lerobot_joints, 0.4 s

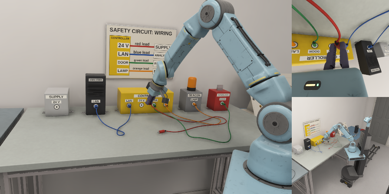R joints 25 38 -1 103 16 17 -31, 604 -248 921, 42 -12 -90, 30 96 1, 11. Torso joints 509. Base. Camera 162 744 1230, 41 -88 -25, -90 -43 6
{"j1.pos": 24.9, "j2.pos": 37.5, "j3.pos": -1.4, "j4.pos": 102.8, "j5.pos": 16.1, "j6.pos": 17.3, "j7.pos": -31.4, "grip.pos": 15, "t1.pos": 508.8, "forward.pos": 0.0, "left.pos": 0.0, "turn_left.pos": 0.0}

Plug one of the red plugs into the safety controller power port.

{"j1.pos": 10.8, "j2.pos": 41.6, "j3.pos": -19.8, "j4.pos": 95.7, "j5.pos": 17.2, "j6.pos": 23.4, "j7.pos": -13.3, "grip.pos": 0, "t1.pos": 508.8, "forward.pos": 0.0, "left.pos": 0.0, "turn_left.pos": 0.0}
